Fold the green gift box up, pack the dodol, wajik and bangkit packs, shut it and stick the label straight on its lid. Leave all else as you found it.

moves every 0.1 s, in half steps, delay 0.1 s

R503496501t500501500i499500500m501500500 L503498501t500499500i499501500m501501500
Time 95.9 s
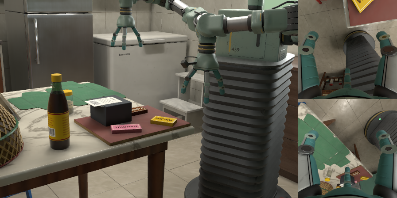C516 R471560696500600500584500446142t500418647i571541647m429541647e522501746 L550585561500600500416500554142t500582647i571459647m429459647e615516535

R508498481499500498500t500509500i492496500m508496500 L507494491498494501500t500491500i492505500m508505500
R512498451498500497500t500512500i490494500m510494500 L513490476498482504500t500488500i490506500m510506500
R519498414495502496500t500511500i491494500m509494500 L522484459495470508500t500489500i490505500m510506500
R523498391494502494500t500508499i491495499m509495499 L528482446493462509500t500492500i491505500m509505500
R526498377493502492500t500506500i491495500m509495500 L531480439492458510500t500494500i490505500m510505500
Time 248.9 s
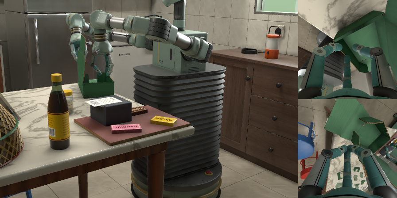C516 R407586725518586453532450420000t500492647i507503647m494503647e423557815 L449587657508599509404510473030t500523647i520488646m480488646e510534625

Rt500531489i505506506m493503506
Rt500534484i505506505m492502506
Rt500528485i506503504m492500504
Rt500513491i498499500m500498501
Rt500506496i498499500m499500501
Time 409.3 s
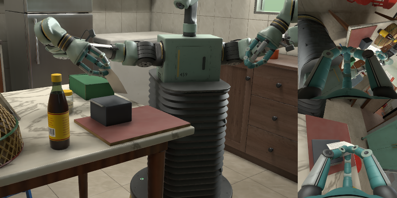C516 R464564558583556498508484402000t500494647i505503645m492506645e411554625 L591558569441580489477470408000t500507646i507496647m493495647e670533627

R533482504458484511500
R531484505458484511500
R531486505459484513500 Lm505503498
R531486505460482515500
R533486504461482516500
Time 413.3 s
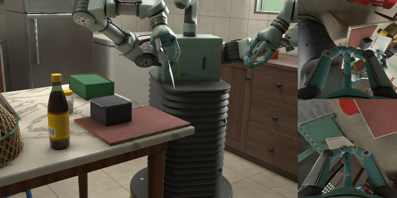C516 R518557557517574435559545567000t500494647i505503645m492506645e439515608 L591558569441580489477470408000t500507646i507496647m493496647e669533627

R532502502489476539500
R530504503489478539500
R532504502490478538500
R532504502491478540500
R532504502491478540500
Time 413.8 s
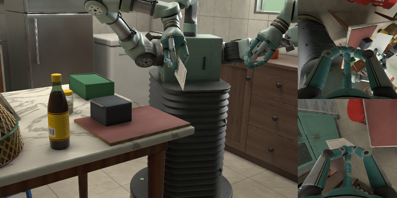C516 R524559557507571430529565570000t500494647i505503645m492506645e452505605 L591558569441580489477470408000t500507646i507496647m493496647e670533627

R532504502493480539500
R530504503494480541500e575462501
R530504503494480541500
R530504503495480543500
R532504502497480542500
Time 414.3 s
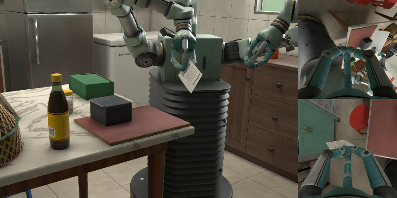C516 R531560557496568427495573568000t500494647i505503645m492506645e468497605 L591558569441580489477470408000t500507646i507496647m493496647e670533627

R531506500500482542500
R529506501500482542500
R530506503500482542500
R530504503500482542500
R530506503500484542500
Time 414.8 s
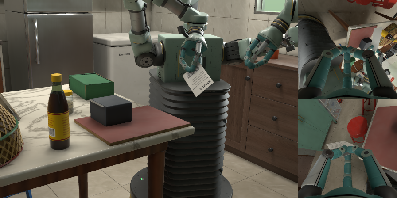C516 R538562557485564425461566564000t500494647i505503645m492506645e485491606 L592558569441580489477470408000t500507646i507496647m493496647e670533627

R529506501500484542500
R529506501500484542500
R529506501501482544500
R527506502501482544500
R527506502500482542500
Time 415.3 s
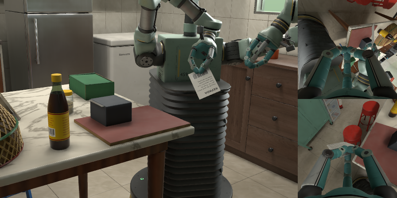C516 R545563556474557422434548557000t500494647i505503645m492506645e503489609 L592558569441580489477470408000t500507646i507496647m493496647e670533627

R527506502500484542500
R524506502499484538500
R520504502501488532500
R511502503500492519500
hold
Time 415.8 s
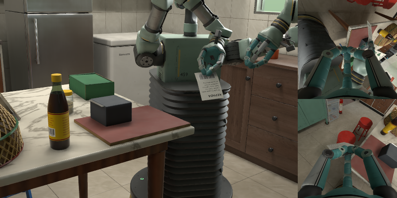C516 R551565556467548419416524548000t500494647i505503645m492506645e518489614 L592558569441580489477470408000t500507646i507496647m493496647e669533627

R498498501
hold
hold
hold
hold
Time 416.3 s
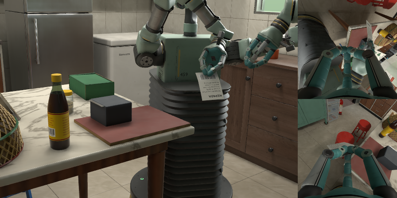C516 R552565556467547418414521547000t500494647i505503645m492506645e520489614 L592558569441580489477470408000t500507646i507496647m493496647e669533627

R497498502 Li495502497
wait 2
R497498502 B499500498
Li495502498 B498500493
B495499484
B493498475
Lm505503497 B490498466
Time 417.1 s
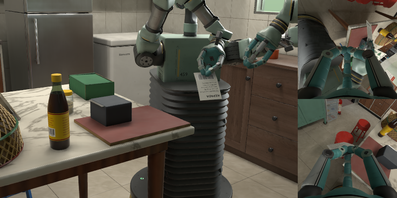C516 R549565557465547419415521548000t500494647i505503645m492506645e518489615 L590558569441580490475470408000t500507646i507496647m493496647e668533625

B487498458
B485498450
B483498443
B481498437
B479497431
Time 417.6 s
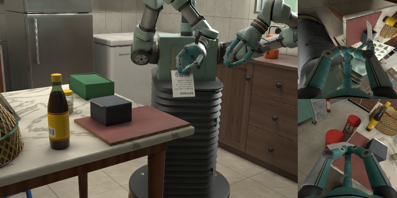C516 R528565565453547425424521561000t500494647i505503645m492506645e507489627 L570558571440580499461470413000t500507646i507496647m493496647e656533613

B478497425
B476497421
B475497418
Li495503497 B474497415
B474497413
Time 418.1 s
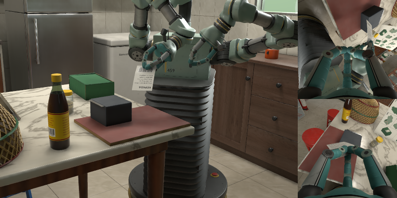C516 R495565585435547440442521579000t500494647i505503645m492506645e492489651 L537558580442580515439470427000t500507646i507496647m493496647e632533598

B474497412
B474497412
B474497413
B474497415
B475497418
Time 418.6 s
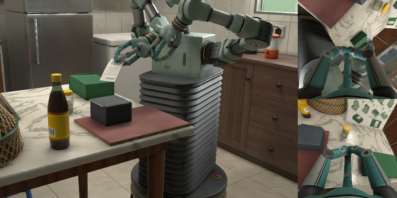C516 R466565619420547463470521593000t500494647i505503645m493506645e483489682 L504558600450580533419470449000t500507646i507496647m493496647e600533589

B476497422
B478498426
Lt500497498m505502497 B480498432
B481498438
B483497444
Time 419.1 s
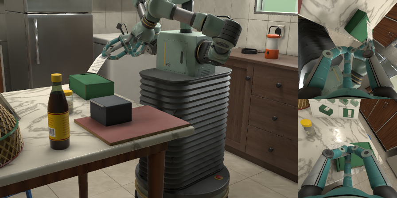C516 R450565654413547486496521598000t500494647i505503645m493506645e483489711 L482558627460580545409470473000t500507646i507496647m493496647e571533589

B485498451
Lt500497499m505502498 B488498459
B491499468
B493499476
B496499485
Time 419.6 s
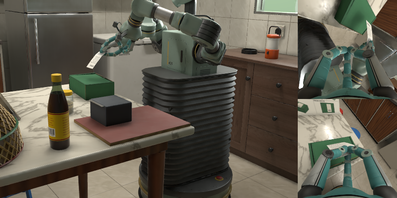C516 R445565678412547501512521597000t500494647i505503645m493506645e487489728 L472558645468580551405470488000t500508646i507496647m493496647e553533593

hold
hold
hold
hold
hold
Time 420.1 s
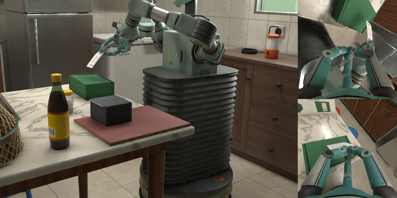C516 R444565681412547503515521597000t500494647i505503645m493506645e488489730 L470558648470580552405470491000t500507646i507496647m493496647e551533594

hold
hold
hold
R484512493501500502500 L494502501
R469526484504498502500 L487504501
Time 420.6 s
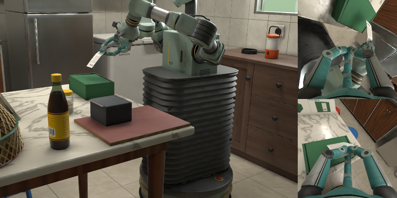C516 R444565681412547503515521597000t500494647i505503645m493506645e488489730 L470558648469580552405470490000t500507646i507496647m493496647e551533594

R455538476507496503500 L478510502
R452540475508496505500e453548465 L471512501
R459538478e453548468 L466514502
R469538484504498502500 L463514501
R484534493 L462516502
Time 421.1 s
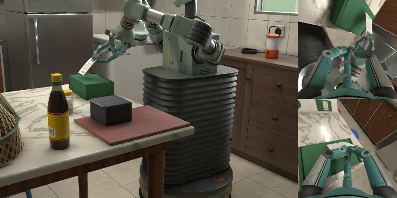C516 R435574676410544504512517598000t500494647i505503645m493506645e481497724 L464561647470580552405470491000t500507646i507496647m493496647e547534595

R498532501 L461516500
R509530507502500499500 L461518500m506502497
R512528509502500496500 L460518499
R516528511503500493500 L461518500
R513524511504500491500 L461516500
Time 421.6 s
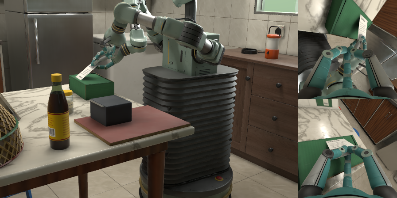C516 R435581676411545504512515598000t500494647i505503645m493506645e478502720 L455565647470580552405470491000t500507646i507496647m494496647e539535598

R512522509505500490500 L466514502
R510522508507500489500 L471512501
R509522507507500489500 L475510501
R506520506505500490500 L479508501
R505512504503500493500 Lt500496498
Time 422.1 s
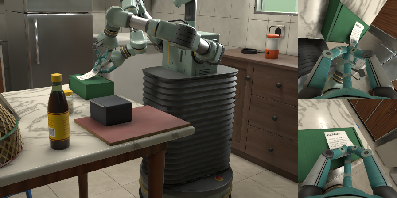C516 R437587677415552506513509599000t500494647i505503645m493506645e476504719 L448569646470580552405470491000t500507646i507496647m494496647e533537600

hold
R502500503
hold
hold
hold
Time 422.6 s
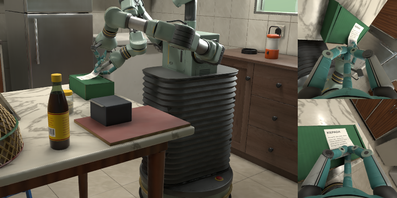C516 R438589677416554507513508599000t500494647i505503645m492506645e475505719 L447569646470580552405470491000t500507646i507496647m494496647e532538601

hold
hold
L500496504
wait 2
R498500501t500515491i485491489m514490490 L478514522
R497502499502500499500t500519488i481488485m518488486 L455532541
R497504499501500497500m519488486 L430550563
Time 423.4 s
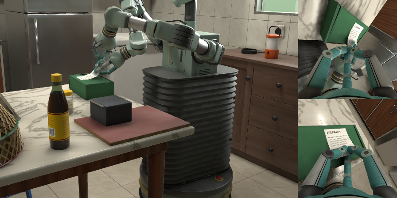C516 R438589677416554507513508599000t500494647i505503645m493506645e474505719 L446570647469580552405470490000t500507646i507496647m494496647e531538601

R498506501502498496500 L420556569
R498506501502498496500 L419560572
R499506503502500496500 L427558569
R501504502501500495500 L445554561
R501504502 L467548550
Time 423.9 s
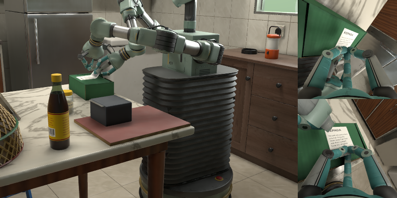C516 R437591677417556508513506599000t500494647i504503645m493505645e473506719 L429583661470580552405470491000t500507646i507496647m494496647e514544612

R501502502501500497500 L486542534
L496536524
L502530511
Rm518488487 L504526507
R501496502t500512492i488492490m512491491 L504516502
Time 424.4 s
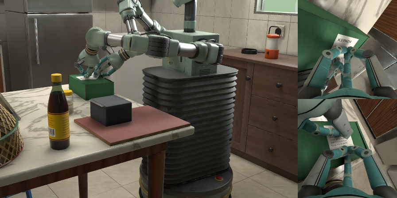C516 R437592677418557508513505599000t500494647i504503645m493505645e472507719 L424592669470580552405470491000t500507646i507496647m494496647e509550616

R501494502t500499497i500499498m501498498
R502492503t500490499i509505501m493503501 Lt500497498
R504490502t500490500i510505502m492504502 Lm506502497
R504490502m492504502 Li497501498m505502497
R507492503m494504502 Li497501499
